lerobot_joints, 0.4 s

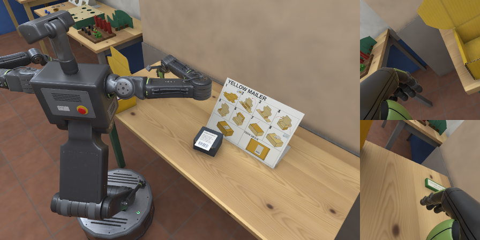R joints -32 92 27 130 73 -45 22, 403 -296 964, 7 3 -100, 90 42 8, 96, tips 15 -12 123, 21 106 124, 4 106 125, -12 107 121, -27 103 103. L joints 75 90 -80 133 70 -47 24, 391 286 963, 8 -3 -100, -89 44 -8, 69, tips 15 -5 124, 21 -89 125, 4 -89 125, -12 -89 122, -27 -91 109. Torso joints 414. Base. Camera -799 -552 1808, 72 9 -69, 12 -99 0
{"right_j1.pos": -32.2, "right_j2.pos": 91.8, "right_j3.pos": 26.6, "right_j4.pos": 129.9, "right_j5.pos": 72.6, "right_j6.pos": -45.3, "right_j7.pos": 22.4, "right_grip.pos": 100, "right_thumb_x.pos": 14.8, "right_thumb_y.pos": -12.1, "right_thumb_z.pos": 123.0, "right_index_x.pos": 21.3, "right_index_y.pos": 105.6, "right_index_z.pos": 124.2, "right_middle_x.pos": 4.4, "right_middle_y.pos": 106.1, "right_middle_z.pos": 125.1, "right_ring_x.pos": -12.1, "right_ring_y.pos": 107.1, "right_ring_z.pos": 121.2, "right_little_x.pos": -27.4, "right_little_y.pos": 103.2, "right_little_z.pos": 102.8, "left_j1.pos": 74.9, "left_j2.pos": 90.0, "left_j3.pos": -80.1, "left_j4.pos": 133.1, "left_j5.pos": 70.2, "left_j6.pos": -46.9, "left_j7.pos": 23.8, "left_grip.pos": 72, "left_thumb_x.pos": 14.9, "left_thumb_y.pos": -4.8, "left_thumb_z.pos": 124.1, "left_index_x.pos": 20.7, "left_index_y.pos": -88.7, "left_index_z.pos": 125.0, "left_middle_x.pos": 3.9, "left_middle_y.pos": -88.9, "left_middle_z.pos": 125.0, "left_ring_x.pos": -12.4, "left_ring_y.pos": -89.5, "left_ring_z.pos": 121.7, "left_little_x.pos": -27.1, "left_little_y.pos": -90.8, "left_little_z.pos": 108.6, "t1.pos": 413.5, "forward.pos": 0.0, "left.pos": 0.0, "turn_left.pos": 0.0}

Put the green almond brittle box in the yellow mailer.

{"right_j1.pos": -32.0, "right_j2.pos": 91.3, "right_j3.pos": 26.7, "right_j4.pos": 130.2, "right_j5.pos": 72.4, "right_j6.pos": -45.7, "right_j7.pos": 22.3, "right_grip.pos": 100, "right_thumb_x.pos": 15.0, "right_thumb_y.pos": -11.8, "right_thumb_z.pos": 122.7, "right_index_x.pos": 21.2, "right_index_y.pos": 105.9, "right_index_z.pos": 124.4, "right_middle_x.pos": 4.5, "right_middle_y.pos": 106.2, "right_middle_z.pos": 125.0, "right_ring_x.pos": -12.1, "right_ring_y.pos": 107.1, "right_ring_z.pos": 121.3, "right_little_x.pos": -27.7, "right_little_y.pos": 104.8, "right_little_z.pos": 102.5, "left_j1.pos": 74.9, "left_j2.pos": 90.1, "left_j3.pos": -80.1, "left_j4.pos": 133.3, "left_j5.pos": 70.2, "left_j6.pos": -46.9, "left_j7.pos": 23.8, "left_grip.pos": 72, "left_thumb_x.pos": 14.8, "left_thumb_y.pos": -5.1, "left_thumb_z.pos": 124.1, "left_index_x.pos": 20.5, "left_index_y.pos": -88.5, "left_index_z.pos": 124.9, "left_middle_x.pos": 3.9, "left_middle_y.pos": -88.7, "left_middle_z.pos": 125.0, "left_ring_x.pos": -12.4, "left_ring_y.pos": -89.1, "left_ring_z.pos": 121.7, "left_little_x.pos": -27.1, "left_little_y.pos": -90.9, "left_little_z.pos": 108.9, "t1.pos": 413.5, "forward.pos": 28.8, "left.pos": 9.1, "turn_left.pos": 6.6}
